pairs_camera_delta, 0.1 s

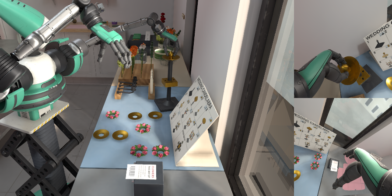R -120 -133 843, -1 89 46, 94 17 -29, 96, tips 15 -12 123, 21 106 124, 4 106 125, -13 107 122, -28 104 102. L 139 -258 1356, 2 88 47, -100 5 -6, 22, tips 16 -27 124, 24 -66 126, 6 -64 125, -9 -40 58, -21 -40 53. Base. Camera 743, 1 -89 -46

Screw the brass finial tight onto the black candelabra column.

R: position x=+0 y=+0 z=+0 | L: position x=+0 y=-1 z=+0 rotation rx=-0.7 ry=+25.3 rz=+13.1 grip=-15 thumb thumb_x=-1 thumb_y=-14 thumb_z=-4 index index_x=-1 index_y=+9 index_z=-2 middle middle_x=+0 middle_y=+5 middle_z=-2 ring ring_x=-1 ring_y=-1 ring_z=-1 little little_x=+0 little_y=+0 little_z=-1 | base forward=+0 left=+0 turn_left=+0.0
